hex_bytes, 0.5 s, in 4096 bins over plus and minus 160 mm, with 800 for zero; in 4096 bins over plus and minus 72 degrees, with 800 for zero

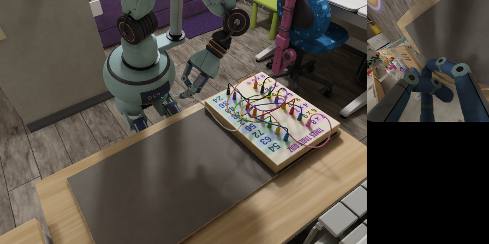R -39 566 658, -63 69 -36, 75 41 -52, 14, tips 0 29 103, 8 2 144, -8 2 144. Base. Camera 780, -5 72 69, 100 7 0

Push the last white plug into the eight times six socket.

B4390A46181F803B6FEEB800800800800800800800800800800800800
